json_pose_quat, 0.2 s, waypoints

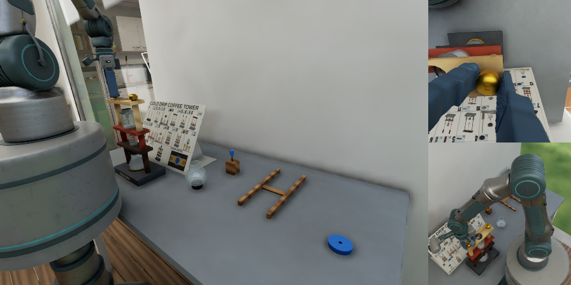R 362 143 335, 0 0 -100, 51 86 0, 28. Base. Camera -196 -686 423, 79 51 -34, 52 -85 -7
{"arm": {"position": [0.362, 0.143, 0.335], "rotation": [0.001, -0.267, -0.964, 0.001], "gripper": 0.028}, "base": [0.000, 0.000, 0.000]}

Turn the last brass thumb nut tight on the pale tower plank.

{"arm": {"position": [0.367, 0.137, 0.336], "rotation": [-0.001, -0.503, -0.864, -0.002], "gripper": 0.020}}
